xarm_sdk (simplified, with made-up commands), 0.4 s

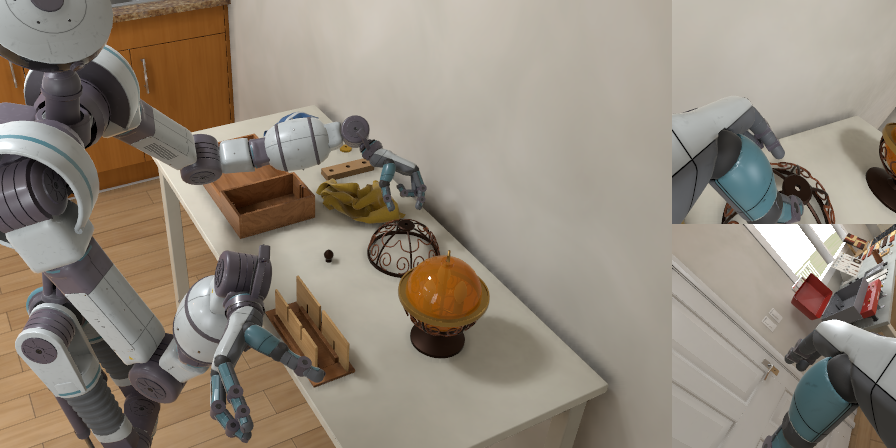R 490 -587 479, 69 -68 -25, -70 -72 0, 119, tips 21 -14 152, 30 130 154, 6 130 155. L 766 401 148, 10 -74 -67, -99 -14 0, 35, tips 21 -20 153, 22 -96 154, 9 -54 93. Base. Camera 558 -1369 1379, 1 80 -59, 100 1 2
right.set_servo_cartesian([489.8, -587.1, 478.9, 179.9, -75.7, -44.1])
right.set_gripper_position(850)
right.move_thumb(21.3, -13.6, 151.9)
right.move_index(29.9, 129.6, 153.6)
right.move_middle(5.7, 130.2, 154.5)
left.set_servo_cartesian([765.9, 401.0, 148.5, -179.9, -47.9, -82.2])
left.set_gripper_position(250)
left.move_thumb(21.4, -19.9, 153.0)
left.move_index(21.8, -96.2, 154.1)
left.move_middle(8.8, -54.2, 93.1)
base.move(0.0, 0.0, 0.0)

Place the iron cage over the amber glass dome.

right.set_servo_cartesian([489.8, -587.7, 478.7, 180.0, -75.7, -44.2])
left.set_servo_cartesian([765.2, 402.4, 138.8, -180.0, -47.6, -82.0])
left.set_gripper_position(252)
left.move_thumb(21.5, -19.5, 153.0)
left.move_index(21.8, -96.3, 154.1)
left.move_middle(8.8, -54.2, 93.2)
base.move(0.1, -0.1, 0.0)
